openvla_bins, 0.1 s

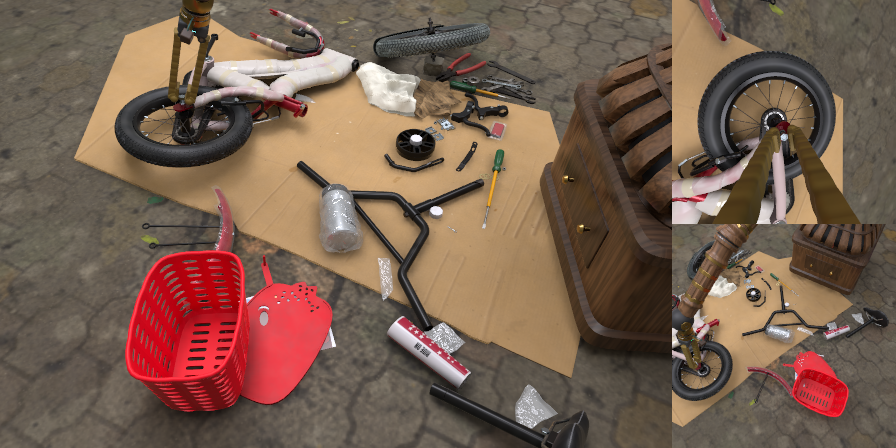R -398 -338 1457, -32 63 70, -94 -14 -30, 15. Camera 1033, 1 -67 -74

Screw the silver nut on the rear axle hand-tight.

128 128 128 118 150 153 20
